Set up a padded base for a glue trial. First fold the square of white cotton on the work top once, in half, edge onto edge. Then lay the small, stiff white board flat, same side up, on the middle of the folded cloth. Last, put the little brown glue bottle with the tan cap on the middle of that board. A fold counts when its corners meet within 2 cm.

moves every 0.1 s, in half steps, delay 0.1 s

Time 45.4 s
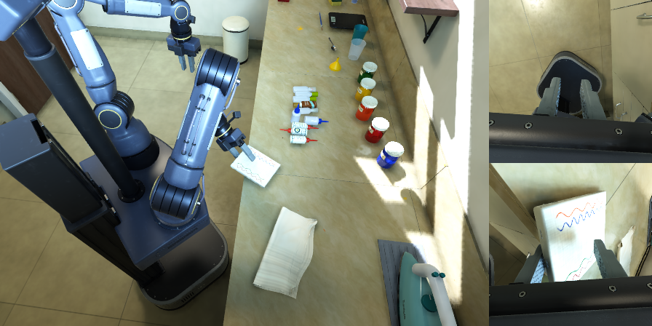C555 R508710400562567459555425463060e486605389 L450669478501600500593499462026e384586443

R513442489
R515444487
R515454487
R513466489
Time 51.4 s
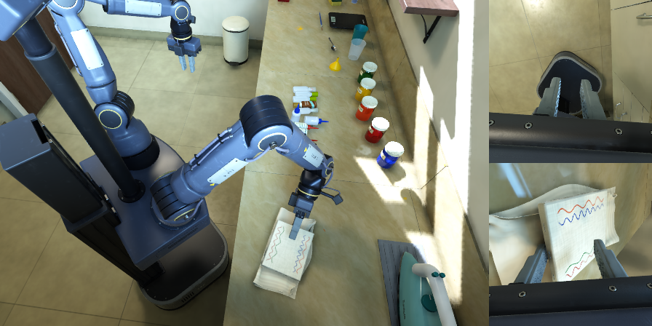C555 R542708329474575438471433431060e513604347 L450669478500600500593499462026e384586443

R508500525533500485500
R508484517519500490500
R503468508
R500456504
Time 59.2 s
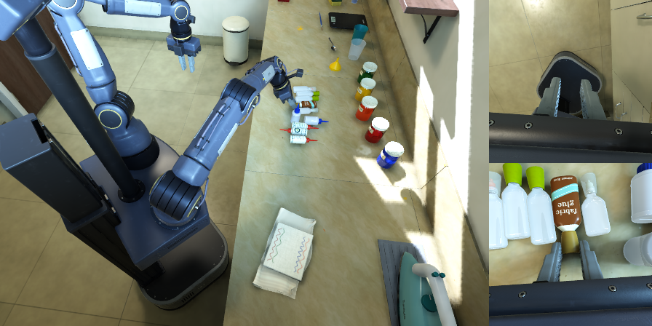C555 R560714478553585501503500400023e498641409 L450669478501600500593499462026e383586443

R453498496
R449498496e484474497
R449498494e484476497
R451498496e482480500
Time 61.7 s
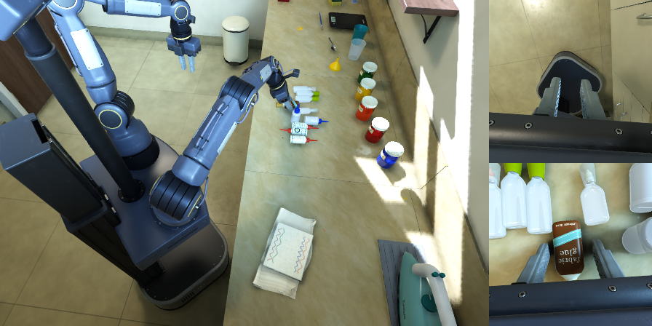C555 R556714478553585501503499400056e498639408 L450669478501600500593499462026e383586443

hold
R500498498502500500497
hold
hold
hold
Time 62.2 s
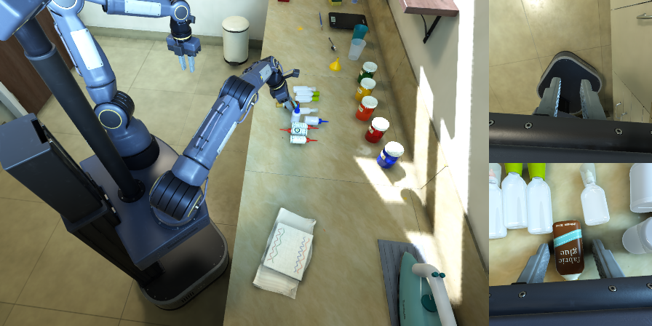C555 R556714478553585502503500400056e498639408 L449669478501600500593499462026e383586443

hold
R498498498500500500497
hold
R500498498500500500497
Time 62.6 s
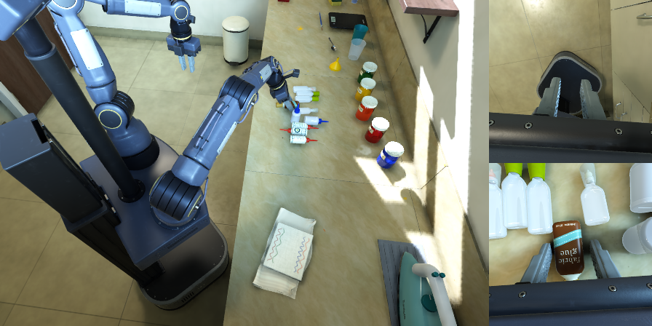C555 R556714478553585502503500400050e498639408 L449669478501600500593499462026e383586443

hold
R500498496500500500497
hold
R500498498500500500497
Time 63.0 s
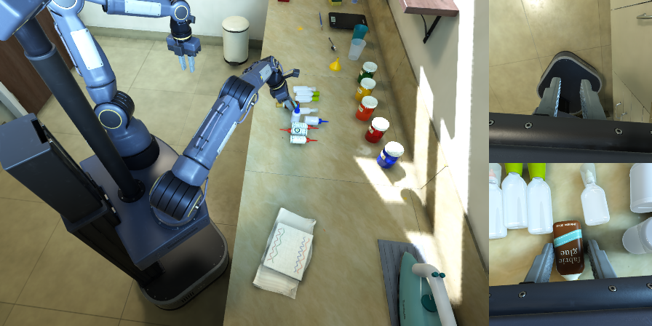C555 R556714478553585501503500400044e498639408 L449669478501600500593499462026e383586443

hold
R500498498500500500497
hold
R498498496500500500497
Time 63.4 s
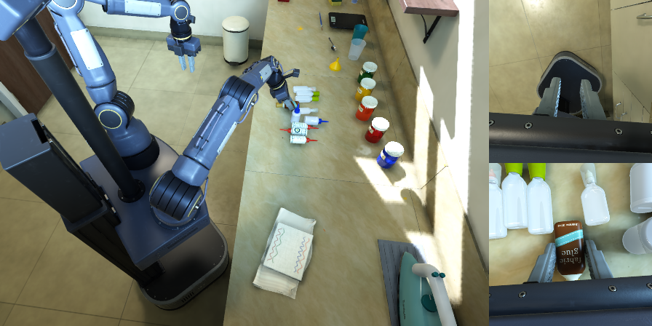C555 R556714478553585501503500400038e498639408 L449669478501600500593499462026e383586443

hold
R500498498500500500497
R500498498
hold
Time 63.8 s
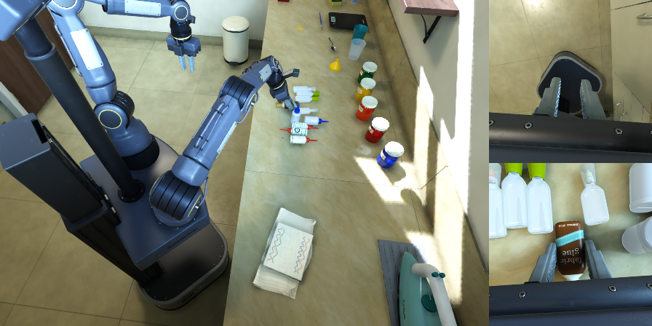C555 R556714478553585501503500400036e498639408 L449669478501600500593499462026e383586443

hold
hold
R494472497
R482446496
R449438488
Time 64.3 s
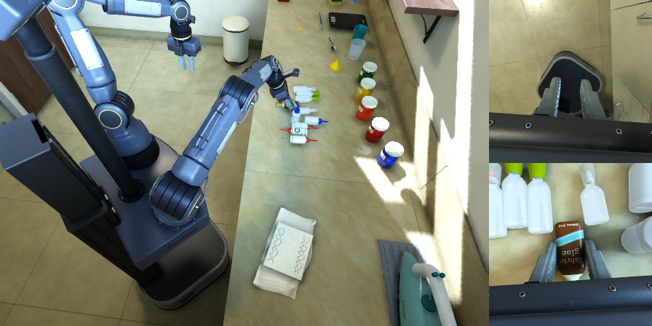C555 R556712478553585501503499400036e497638408 L450669478500600500593499462026e383586443

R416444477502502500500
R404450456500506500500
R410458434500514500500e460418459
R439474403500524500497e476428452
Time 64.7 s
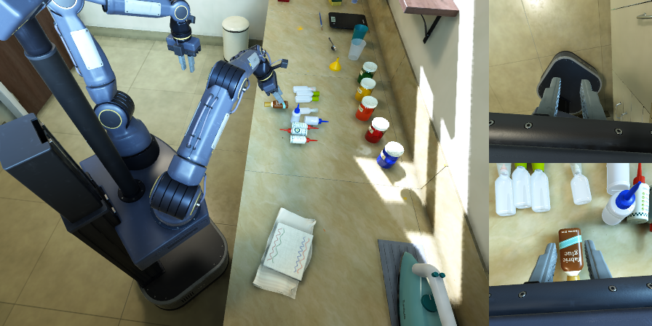C555 R541700473553585501501500400033e489621403 L449669478501600499593499462026e383586443

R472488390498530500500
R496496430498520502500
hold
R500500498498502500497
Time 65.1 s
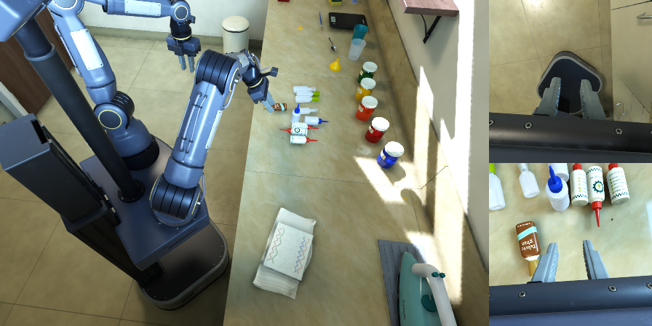C555 R532696455553585492485501401030e486608393 L449669478500600500593499462026e384587443

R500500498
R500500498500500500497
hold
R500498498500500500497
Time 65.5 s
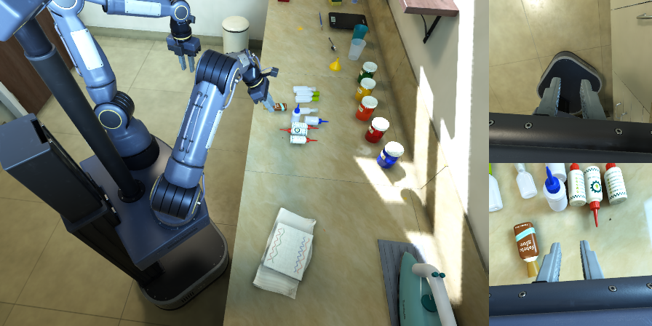C555 R533696455553585491484500401024e486608393 L449669478501600500593499462026e383587443

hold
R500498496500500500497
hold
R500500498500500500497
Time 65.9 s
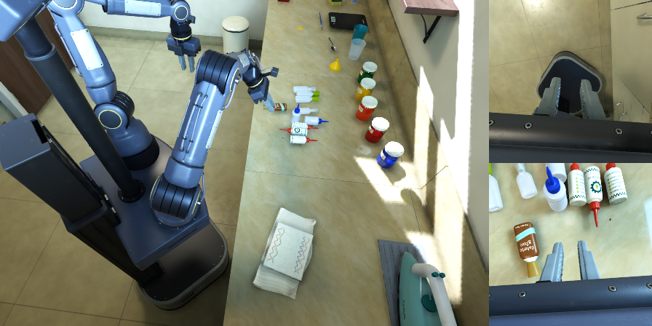C555 R533696455553585491484500401018e486608393 L449669478501600500593499462026e383587443

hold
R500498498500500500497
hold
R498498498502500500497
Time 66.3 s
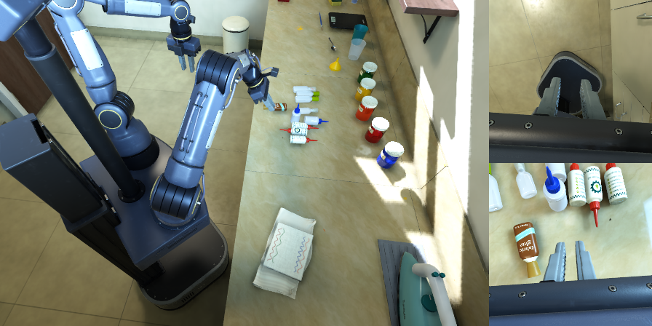C555 R533696455553585491484499401012e486608394 L449669478501600500593499462026e383587443

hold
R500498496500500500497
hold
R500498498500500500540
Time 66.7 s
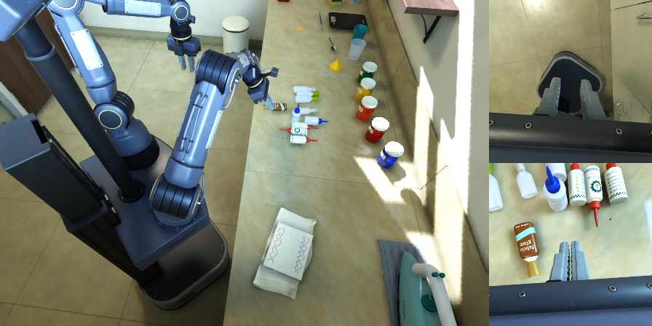C555 R533696455553585491484500401002e486608393 L449669478501600500593499462026e383587443

R504504520500492500540
R512512547500482500540
R518522565502478500540
R518530571502480500540
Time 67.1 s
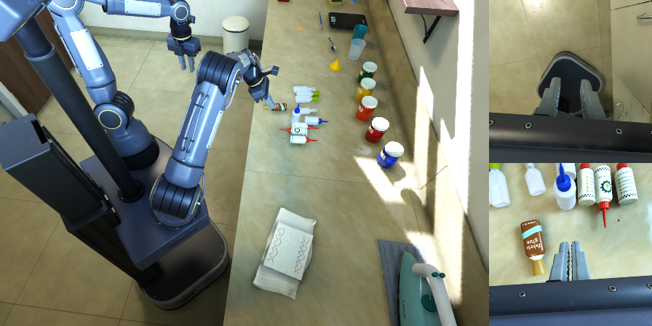C555 R534697460553585494490499400010e487611396 L449669478501600500593499462026e383587443

R515534561500486500531
R510532545
R506522524502498500500
R503506506
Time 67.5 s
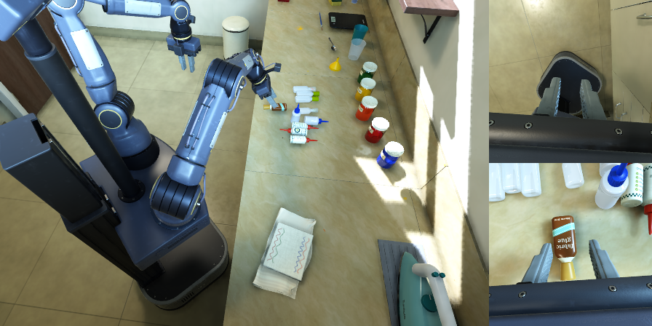C555 R537705474553585500501499400055e489622404 L450669478501600500593499462026e383587443

hold
R500498498
hold
hold
R510514497
